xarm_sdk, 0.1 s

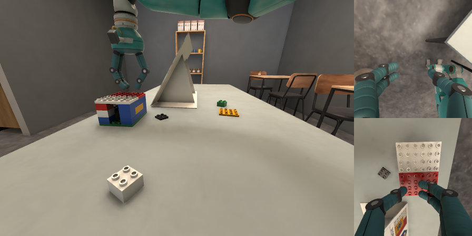R 623 -88 105, 3 3 -100, 49 87 4, 22, tips 0 -21 146, 12 19 147, -12 19 147. L 331 391 196, 0 0 -100, 0 -100 0, 60, tips 0 39 145, 12 -38 147, -12 -38 147. Base. Camera 171 -39 150, 85 -39 -35, -42 -91 0
right.set_servo_cartesian([623.2, -87.6, 104.8, 177.8, 0.5, 150.7])
right.set_gripper_position(149)
right.move_thumb(0.0, -20.5, 145.8)
right.move_index(11.5, 18.7, 147.0)
right.move_middle(-11.5, 18.6, 146.8)
left.set_servo_cartesian([330.6, 391.4, 195.6, 179.9, 0.0, 0.1])
left.set_gripper_position(407)
left.move_thumb(0.0, 39.3, 145.3)
left.move_index(11.5, -38.2, 146.6)
left.move_middle(-11.5, -38.2, 146.6)
base.move(0.0, 0.0, 0.0)

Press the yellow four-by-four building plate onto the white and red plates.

right.set_servo_cartesian([599.3, -108.7, 118.8, 178.8, 0.6, 149.7])
right.set_gripper_position(131)
right.move_thumb(0.0, -18.5, 145.8)
right.move_index(11.5, 17.6, 146.8)
right.move_middle(-11.5, 18.3, 147.0)
left.set_servo_cartesian([330.2, 391.2, 195.5, 179.9, 0.0, 0.1])
left.move_thumb(0.0, 39.1, 145.4)
left.move_index(11.5, -38.9, 146.5)
left.move_middle(-11.5, -38.9, 146.5)
base.move(-0.1, 0.0, 0.0)
